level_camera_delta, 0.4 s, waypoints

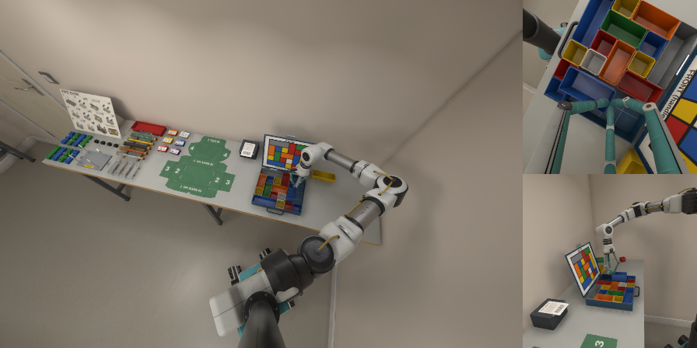R 199 1041 511, -14 99 -9, 26 12 96, 0, tips 0 -8 198, 4 3 199, -4 3 199. Base. Head -25 60. Camera 1983, 0 87 49, 100 0 0

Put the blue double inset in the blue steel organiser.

R494550498500500500514t500515494i481489490m518489490 B500500500
